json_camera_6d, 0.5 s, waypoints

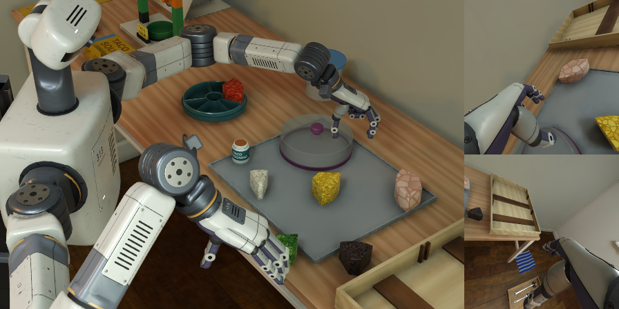R 17 173 1152, 1 81 59, 100 5 -8, 96, tips 15 -12 123, 21 106 124, 4 106 125, -13 107 122, -28 104 102. L 302 -54 1824, 4 83 56, -100 4 0, 71, tips 15 -4 125, 23 -90 125, 6 -90 125, -10 -40 66, -22 -39 59. Base. Camera 1156, -1 -81 -59
{"right": {"position": [0.017, 0.173, 1.152], "rotation": [0.098, -0.590, 0.802, 0.995, 0.052, -0.083], "gripper": 0.096, "thumb": [0.015, -0.012, 0.123], "index": [0.021, 0.106, 0.124], "middle": [0.004, 0.106, 0.125], "ring": [-0.013, 0.107, 0.122], "little": [-0.028, 0.104, 0.102]}, "left": {"position": [0.302, -0.054, 1.824], "rotation": [0.023, 0.556, -0.831, -0.999, 0.042, 0.001], "gripper": 0.071, "thumb": [0.015, -0.004, 0.125], "index": [0.023, -0.090, 0.125], "middle": [0.006, -0.090, 0.125], "ring": [-0.010, -0.040, 0.066], "little": [-0.022, -0.039, 0.059]}, "base": [0.000, 0.000, 0.000]}

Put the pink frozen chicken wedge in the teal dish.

{"right": {"position": [0.017, 0.173, 1.152], "rotation": [0.097, -0.591, 0.801, 0.995, 0.052, -0.083], "gripper": 0.096, "thumb": [0.015, -0.012, 0.123], "index": [0.021, 0.106, 0.124], "middle": [0.004, 0.106, 0.125], "ring": [-0.013, 0.107, 0.122], "little": [-0.028, 0.104, 0.102]}, "left": {"position": [0.420, 0.038, 1.731], "rotation": [-0.049, 0.546, -0.837, -0.998, 0.014, 0.068], "gripper": 0.071, "thumb": [0.015, -0.004, 0.125], "index": [0.023, -0.090, 0.125], "middle": [0.006, -0.091, 0.125], "ring": [-0.010, -0.040, 0.066], "little": [-0.022, -0.039, 0.059]}, "base": [0.000, 0.000, 0.000]}
